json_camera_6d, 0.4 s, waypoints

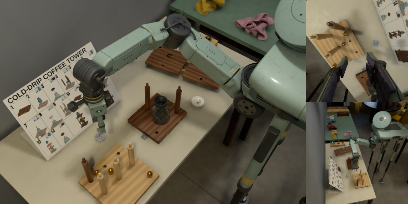R -180 73 1098, 0 62 78, -35 -73 59, 43. Base. Camera 1156, 0 -62 -78
{"arm": {"position": [-0.180, 0.073, 1.098], "rotation": [-0.937, 0.272, -0.217, -0.348, -0.732, 0.586], "gripper": 0.043}, "base": [0.000, 0.000, 0.000]}

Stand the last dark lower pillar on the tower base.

{"arm": {"position": [-0.236, 0.175, 1.059], "rotation": [-0.938, 0.265, -0.224, -0.347, -0.732, 0.586], "gripper": 0.043}, "base": [0.000, 0.000, 0.000]}
